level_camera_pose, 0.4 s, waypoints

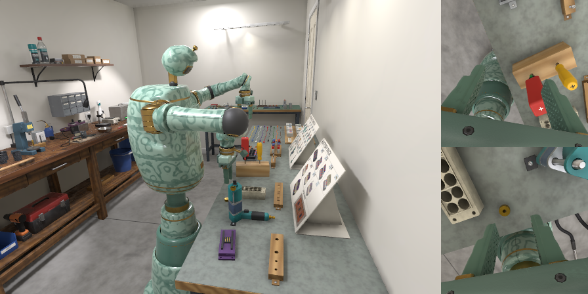R 16 484 1076, 0 100 -1, -33 -1 -94, 39. L 137 288 1548, 0 100 0, 71 0 -70, 68. Base. Camera 613, -1 29 96, 100 4 0
R504621519500600499467499406039 L534572637500600500571500430068 B500500500

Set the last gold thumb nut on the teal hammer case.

R503634525500600499497499400039
